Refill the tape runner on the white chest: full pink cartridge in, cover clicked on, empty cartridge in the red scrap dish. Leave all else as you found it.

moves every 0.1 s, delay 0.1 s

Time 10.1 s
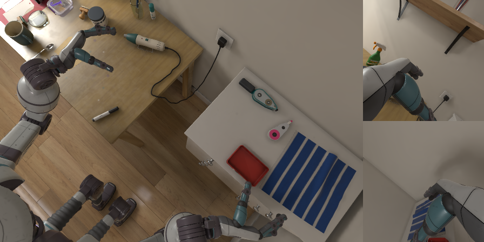C578 R563686227567526569571503430119t521486652i530630654m506630655e481777172 L431682360594534501496514401119t521513652i530370654m506370654e316763310

hold
L500501500
R500501500
Re492498497 Le498498494
Re488496495 Le496495491
Re485494493 L500500500e494494488
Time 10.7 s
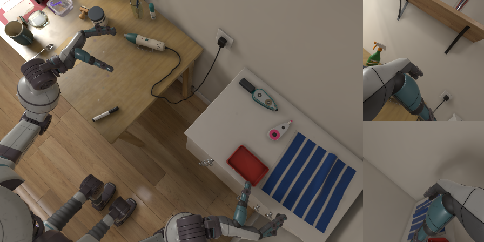C578 R563686227567526569571503430119t521486652i530630654m506630655e480777171 L431682360594534501496514401119t521513652i530370654m506370654e316763310

R500502500e484494492 L500502500e494494487
Re482492492 Le494492486
Re480491491 Le493491485
Re478489491 L500501500e493490483
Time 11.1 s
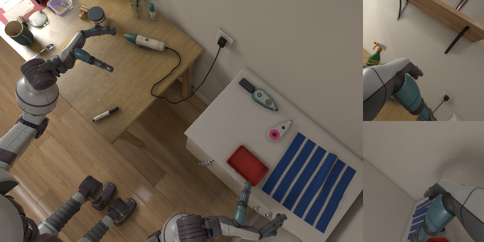C578 R563686227567526569571503430119t521486652i530630654m506630655e474774168 L431682360594534501496514401119t521513652i530370654m506370654e314760305

Re477488491 Le493489482
Re477487491 Le493488483
Re478487491 Le493488483
Re478487491 Le493488484
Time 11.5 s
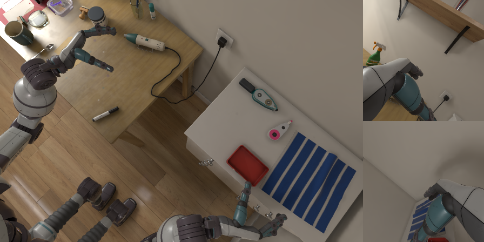C578 R563686227567526569571503430119t521486652i530630654m506630655e465770165 L431682360594534501496514401119t521513652i530370654m506370654e311755298

Re479486492 Le493487484
Re479485492 Le494486484
Re479484492 L500500500e494486484
R500500500e480484493 Le494485484
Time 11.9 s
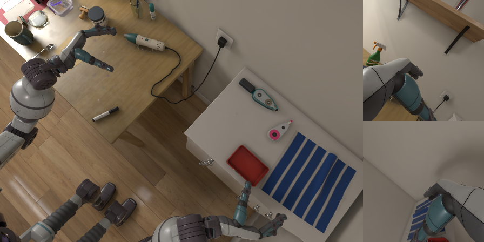C578 R563686227567526569571503430119t521486652i530630654m506630655e456764161 L431682360594534501496514401119t521513652i530370654m506370654e308750292

Re482485494 Le494486487
Re486488495 L500500500e496488489
R500500500e489490496 L500500500e497491492
Re492492498 L500499500e498493494
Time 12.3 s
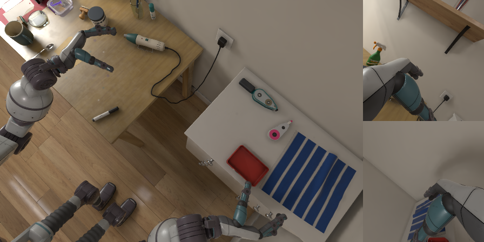C578 R563686227567526569571503430119t521486652i530630654m506630655e449758158 L431682360594534501496514401119t521513652i530370654m506370654e306744286

Le499495496
R500499500
hold
hold
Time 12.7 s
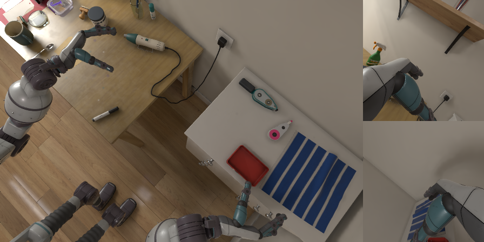C578 R563686227567526569571503430119t521486652i530630654m506630655e446756158 L431682360594534501496514401119t521513652i530370654m506370654e305742284

hold
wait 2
Li499500500m500502500
Li497500500m500524498
Li494500500m500554482
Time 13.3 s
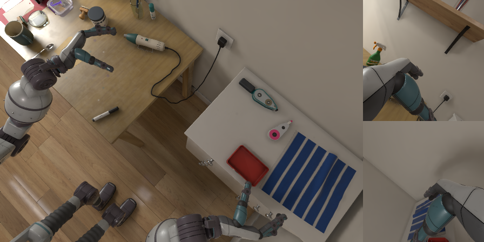C578 R563686227567526569571503430119t521486652i530630654m506630655e447756158 L431682360594534501496514401119t521514652i530370654m506370654e305742284

Li493500499m502568454
Lm503550448
R500500500 Lm502523461
hold
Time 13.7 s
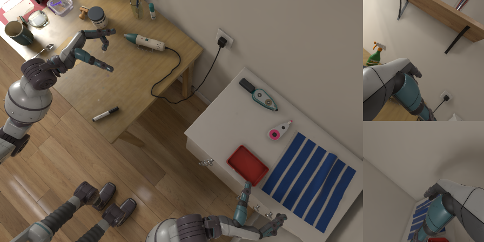C578 R563686227567526569571503430119t521486652i530630654m506630655e447756158 L431682360594534501496514401087t521514652i523373654m507440614e305742284

Lm500502492
Lm500501494
Ri499500500m500498500
Ri497500500m500476498
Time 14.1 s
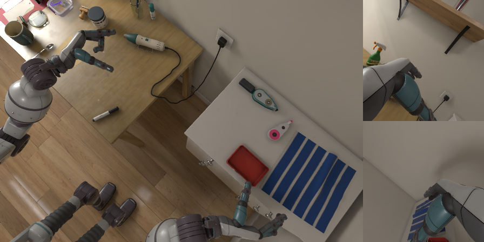C578 R563686227567526569571503430119t521486652i530630654m506630655e447756158 L431682360594534501496514401083t521514652i522375654m508446595e305742284

Ri494500500m500446482
Ri493500499m502432454
Rm503449448
Rm502477461
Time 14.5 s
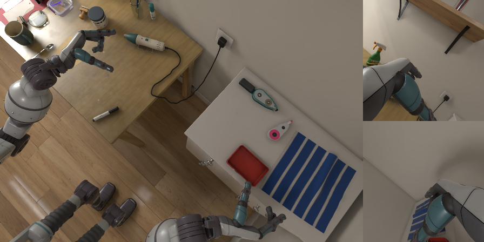C578 R563686227567526569571503430096t521486652i524628653m506578637e447756158 L431682360594534501496514401083t521514652i522375654m508446593e305742284

Rm501494483
Rm500498492
Rm500500494
B500499500
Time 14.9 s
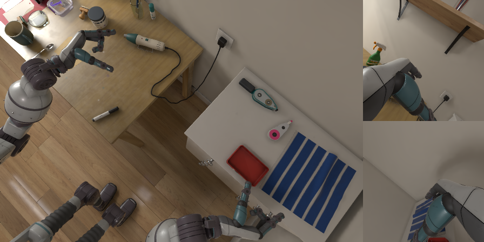C578 R563686227567526569571503430083t521486652i522625654m508554597e447756158 L431682360594534501496514401083t521514652i522375654m508446593e305742284

B501495500
B502489500
B503483500
B504478500
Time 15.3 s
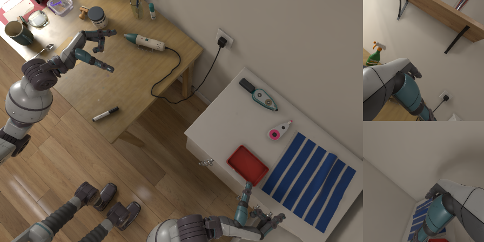C578 R564685226568526569571503430083t521486652i522625654m508555593e448756157 L432682359594534501496514401083t521514652i522375654m508446593e307742283

B504473500
B505469500
B506466500
B506464500
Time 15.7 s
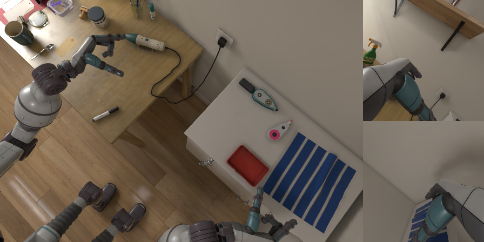C578 R574686222567526569571503430083t521486652i522625654m508555593e458756152 L442682354594534501496514401083t521514652i522375654m508446593e316742278

B506462500
B507462501
L500499500 B507462501
B506463500
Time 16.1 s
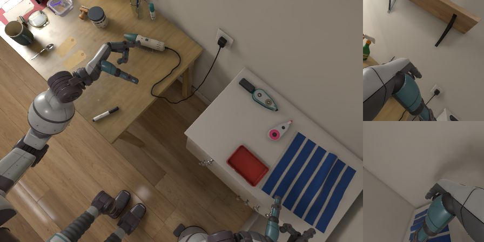C578 R588686215567526569571503430083t521486652i522625654m508555593e472756146 L456682348594534501496514401083t521514652i522375654m508446593e330742272

B506464500
B506467500
B505470500
B504475500
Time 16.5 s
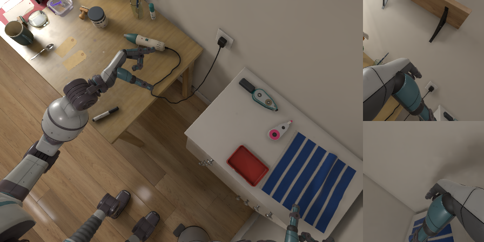C578 R602686208567526569571503430083t521486652i522625654m508555593e486756139 L470682341594534502497514401083t521514652i522375654m508446593e344742265

B503479500
B503484500
B502490500
hold
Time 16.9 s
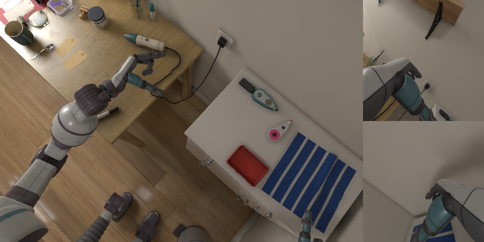C578 R610686204567526569571503430083t521486652i522625654m508555593e494756135 L478682337594534502497514401083t521514652i522375654m508446593e352742261

hold
hold
hold
hold
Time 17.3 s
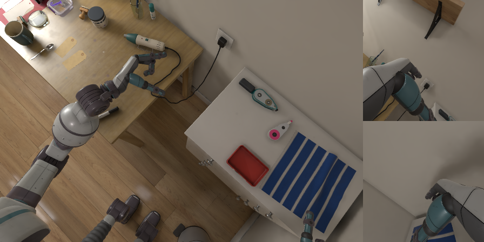C578 R610686204567526569571503430083t521486652i522625654m508555593e495756135 L478682337594534502497514401083t521514652i522375654m508446593e353742261

hold
hold
hold
R497503512498495500500t500501500i499498500 L513504501500503503500t500499500i499502500
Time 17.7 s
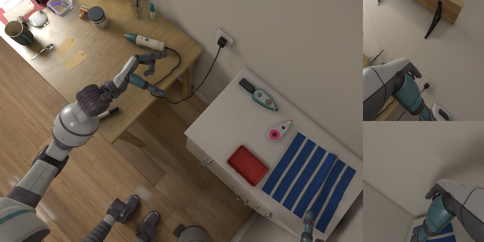C578 R611686204567526569571503430083t521486652i522625654m508555593e495756135 L479682337594534502497514401083t521514652i522375654m508446593e353742261

R495506526495490500500t500504501i499495500 L528509502501506506500t500496501i499505500
R494510539492486499500t500508501i500492500e516494485 L542514504502508508500t500492501i500508500
R493512546491483499500t500510501i500493499e522492483 L549518505502510509500t500490501i500507499
R491513550491480500500t500511500e527490483 L553518504502511510500t500489500i500505498
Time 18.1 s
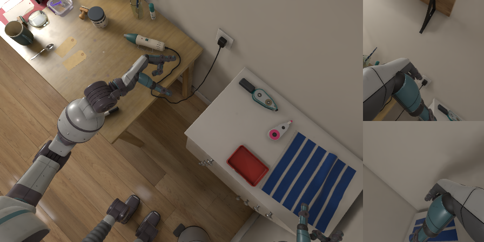C578 R609688213559530575579499438076t522490653i521618656m508555593e498754132 L488686337592540496489515402075t522510653i521382656m508446593e357739267

R490511551491479500500t500506500i500501499e532488486 L554518504502511511500t500489500i500506499
R490512551490480499500t500505500i500499500e535485488 L554518504501511511500t500489500i500507500
R491512551490480499500i500497500e538484491 L554518504502511511500t500489500
R491512552490480500500t500507501i500491501m500500498e540482495 L554518504502511511500t500489500i500505500
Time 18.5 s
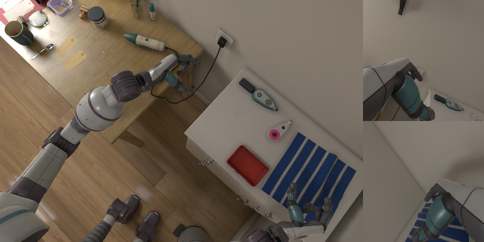C578 R604693235538540583592491462064t522500653i522614655m508555593e510750127 L510694338583553483471514405057t522496653i522391655m508446593e370732281

R491512552491479500500t500503500i500499500m500499500 L555518504502511511500t500495500i500505500
R491512552491479500500t500501500i500502500 L555517504502511511500t500496500
R491512552490479499500i500505499m500500501 L555518503502511510500t500497500i500504500
R491511553490480499500 L555518503502510510500t500488499i501511499m501500497
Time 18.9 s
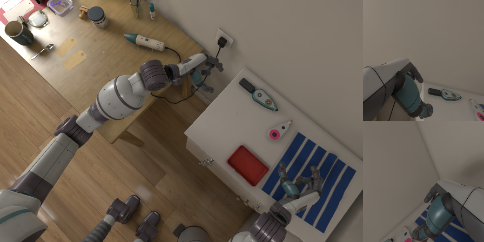C578 R599699256515551584599487490057t522505653i522610655m508554593e526743128 L532702339570565472455511411045t522487653i522397655m508446593e387723292

R491511553490480500500 L555519503502510511500t500499500i500501500m500499500
R491511553491480500500 L555518503502511511500
R491511553491480500500 L554517503502510510500
R491512553491480499500e534472532 L547515502502509508500m500500501
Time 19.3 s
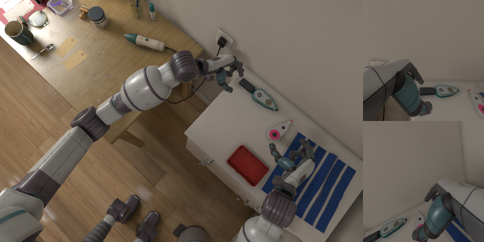C578 R595704278493563577597487519060t522504653i522613654m508554593e541733136 L553710340555576464440505420039t522483653i522401655m508445592e409712297

R491511554490480499500 L537512502502507507500
R490511554490480499500 L521507501
R490511555491480500500
R489511555491481500500 L500501500
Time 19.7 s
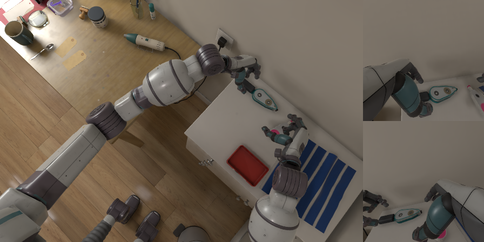C578 R590710299474573563588491547060t522504653i522613654m508555593e554722151 L569716340543581460432500427042t522485653i522399655m508445593e426702298

R490510554491482499500 L499500500500500500500
R491509547492484499500 L500500500
R493508537494487499500
R496504521497492500500
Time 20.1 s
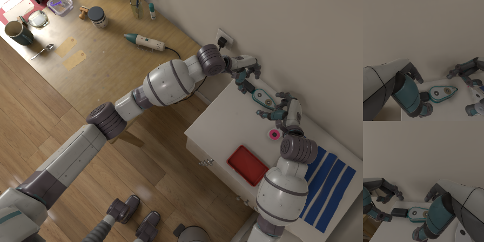C578 R585714320460580545573498569060t522504653i522613654m508555593e558712173 L568716341543581460432500427042t522485653i522399655m508445593e426702298

R498501508499497500500
hold
hold
R502511507t500502500i500497500 L506512501t500498500i500502500
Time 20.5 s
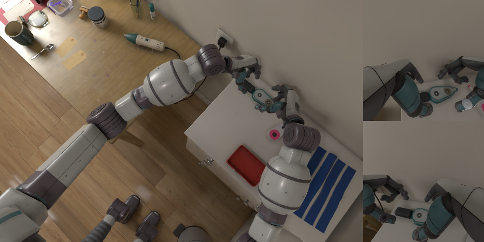C578 R584716325457581539568500574060t522504653i522613654m508555593e558709179 L569716341543581460432500427042t522485653i522399655m508445593e426702298

R503522514t500505500i500493500 L512525502500501500500t500494500i500505500
R503529514t500508500i500490500 L512532502t500491500i500508500
R503526509500501499500t500511500i500489500 L508527502t500489500i501510500
R500519503t500511500i500489500 L503518500t500490500i501511500
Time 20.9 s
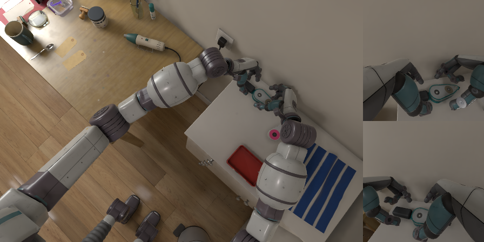C578 R585723329457581539568500574052t522508653i522607654m508555593e556710182 L572724341542581460431500427036t522480653i522403655m508445593e429703296

R499510500t499510500i500489500 L500510499t500491500i501512500
R500504499t499510500i500489500 Lt500491500i501512500
Rt500509500i501489500 Lt500491500i501511500
Rt500509500i501490500 Lt500490500i500505500
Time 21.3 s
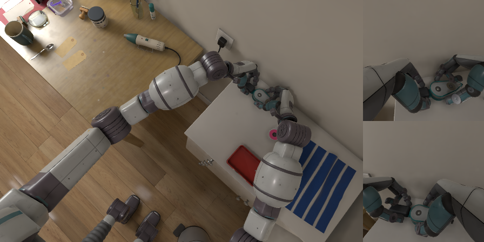C578 R585728329458582540568500573033t521520653i522593654m508554593e555712183 L573729341542581460431500427017t522469653i523417655m508445593e430704294

Rt501504499i501494499 L500501501t500496499i501507498m500500499
Rt502520496i503480496m500500497 L500503500t501481494i503521493m500500496
Rt503534490i505466489m500499496 L501506500t503468487i506534485
R500499500t503539488i506463487 L500510500t504464486i507535484m500500496
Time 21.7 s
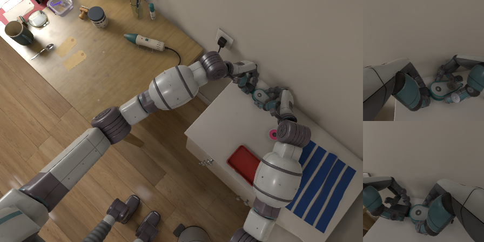C578 R585728329458582540568500573029t522522653i522590655m508555592e555712183 L573729341542581460431500427012t522466653i523421655m508445592e430704294

R500498501t504541487i507460486m500500496 L500514500t504464486i506535484m500500496
R500494501t504541488m501500496 L501514500t502464486m500500496
R500489501t504540488i506459486m501500496 L500515500i507535484m500500496
R500486501m500500496 Lm500500496
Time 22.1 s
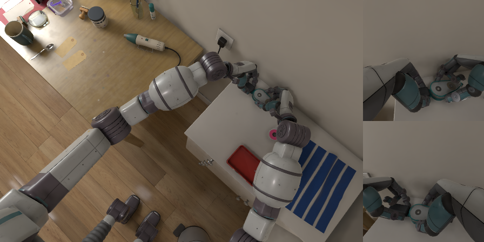C578 R585728329458582540569500573027t521524653i527590655m508554587e555712183 L573729341543581460431501427011t523466653i524422654m508445587e430705294

R501486502
R502485502t507540488m500500496 Lm500500496
R502484502 L500514500
R502485502t509539488i501461486m500500497 L500510500m500500496e497500501
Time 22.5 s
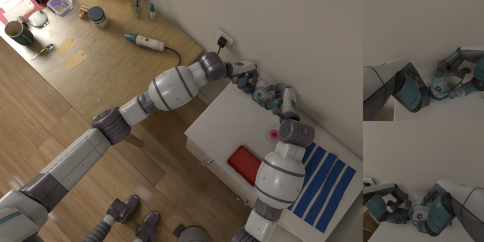C578 R585721329458582540568499573027t519524653i528589655m509554583e556710183 L573730341543581460431501427011t523465652i524422654m508445583e430705294

R501488502 L500505500
R501494501t509539488i499461486m500501498 L500502500
R501497501 L500499500
Rt511538488m500502499 L500499500
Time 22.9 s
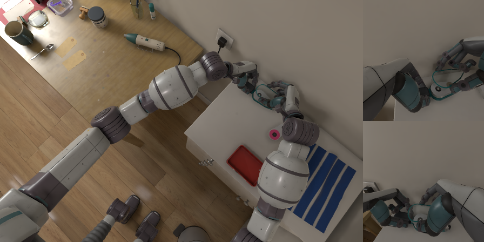C578 R585716329458582540568500573027t519525653i532589655m509554580e557708184 L573729341543581460431500427011t522465653i523422654m509445579e430704295

L500499500
Rt504540488i507462487
Rt501540488i507461487
R501500499t499541487 Lt503472491i505527490m500499500
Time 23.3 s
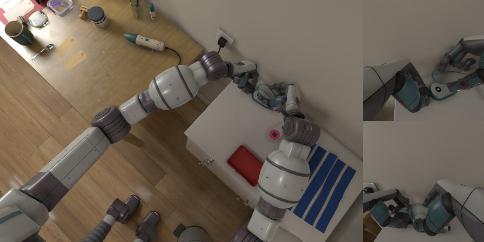C578 R585716329458582540568500573028t529524653i522589655m509556579e557708184 L573729341542581460431500427011t522465653i523422654m509445579e430704295

R508496492 L500500500t501490498i501510498m500499500
R517491484t501540487i503460485 Lt500501500i500499500m500501500
R525485476e514490483 Lm500501500
R530483472t504539489i502460486
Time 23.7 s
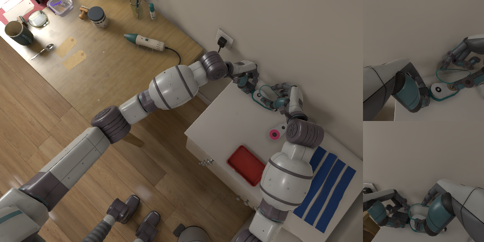C578 R589714327458582540568500573028t524525653i526590655m509556579e559707182 L573729341542581460431500427013t521466653i523421655m509444579e430704295

R533481470 L500499500t501500500i500500499
R534482469 L500498500t501502500i500498500
R534481469t502538488i506462487 L501493500t501506500i499493500m500500504
R534481469 L502489498t500511500i498488500m500500507
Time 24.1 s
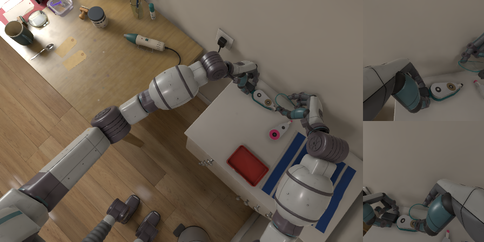C578 R601707315458582540568500573028t526524653i522589655m509556579e565703174 L573729341542581460431500427016t521468653i523419654m509445579e430704295

R534482469t501537489i506463488 L508487492501501500500t500511500i498487500m500502509
R532483470t502538488i507462487 L514489485501503500500m500501509
R527485474t501539488i507461487 L521494479m500500507
R522488479 L523500477i500498500
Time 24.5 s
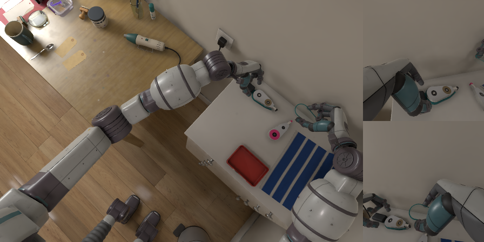C578 R615699302458582540568500573028t525524653i522589655m509556579e569698167 L576724338542582460430501428032t522479653i521406654m509447588e432702295

R513493489 L520507480m500499502
L512511488m500499501
L505512495
L501509499m500500501
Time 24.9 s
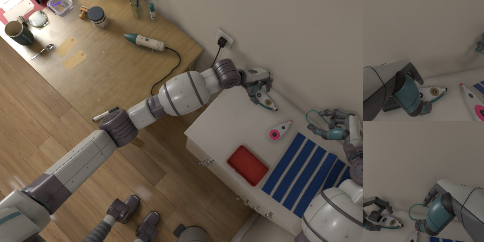C578 R621696296458581540568500573028t524524653i524590655m509556579e571695165 L583726330541582460429501429035t522481653i521404654m509446592e438702291

L500505500
hold
hold
hold
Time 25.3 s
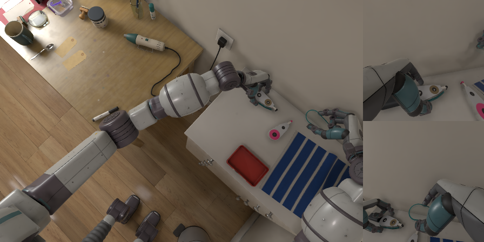C578 R621696296458582540568500573028t524524653i524590655m509556579e571695165 L584728330541582460430501429035t522481653i521404654m509446593e438703290

L501501501499499500500t500498500i500501500
L501502501t499495500i500505500
L501502501t500492500i501508500
Lt500499500i500502500
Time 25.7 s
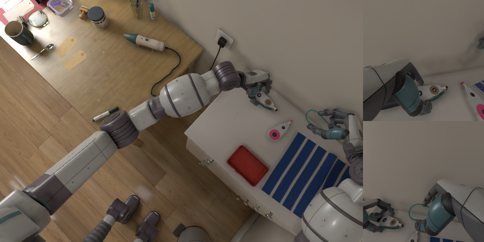C578 R621696296458582540568500573028t524524653i524590655m509556579e571695165 L584729330542581459430500428033t522479653i521405654m509446593e438703290

Lt500495500i500505500m500500499
Rt503538489 L500499500t500493499i500506499m500500496
L500496500t500491499i501508499
L500492500t500490499i501509499m500500496
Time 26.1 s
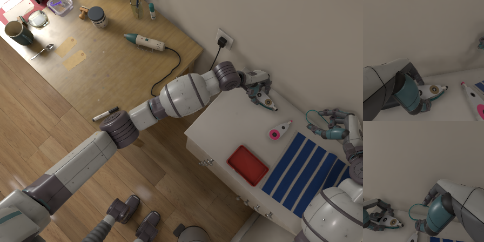C578 R621696296458582540568500573028t524524653i524590655m509556579e571695165 L584729330542581459430500428025t521474653i522411654m509446592e438703290

L500486500t501490499i501509499m500500496
L499481498t501489498i501511498
L495482487t501487498i502513498m500500497e492501505
L490488474500500501500t501486497i502514497m500500497
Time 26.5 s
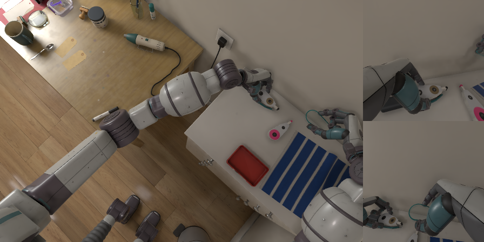C578 R621696296458582540568500573028t524524653i524590655m509556579e571695165 L584723330542581459430500428023t521472653i522412654m509446586e438701291

L485493460i502515497
L483494451t501485497i502516497m500499498
L481498446500500500500t501484497
L481500445t502483496i503517496m500499498
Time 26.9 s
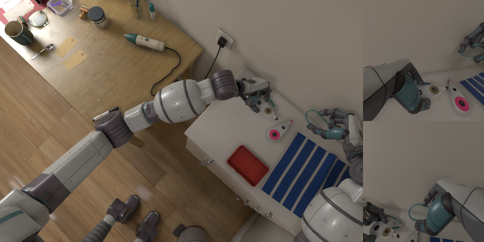C578 R621696297458582540568500573028t524524653i524590655m509556579e571695165 L579719316542582460431500428022t521472653i522412654m509446583e431709290

L481501444t502482496i503518496e481524489
L481500445t502481496i503519495m500500498e483522489
L480501445t502480496i502520495m500500498e484519490
L481500445499500500500m500500498e482509499
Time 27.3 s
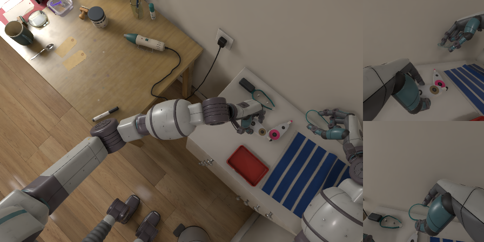C578 R621696296458582540568500573028t524524653i524590655m509556579e571695165 L570719293542582461431501428022t521471653i523413655m509445582e423719285

L481502445i502519496e483507500
L481503447e487511494
L483507453t502482496i502517496m500500499e492515487
L488506463t502484496i502517496e494512488
